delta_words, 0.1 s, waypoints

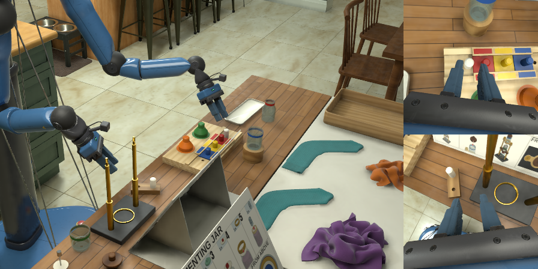R -244 980 1363, 61 79 5, 8 0 -100, 33. L 123 1018 1773, 49 77 -42, -65 0 -76, 28. Base. Camera 1133, 2 53 85, 100 -4 0

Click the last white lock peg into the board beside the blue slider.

R right 13 down 2 away 20 ccw 3 L left 16 up 19 away 11 cw 1 B500500500
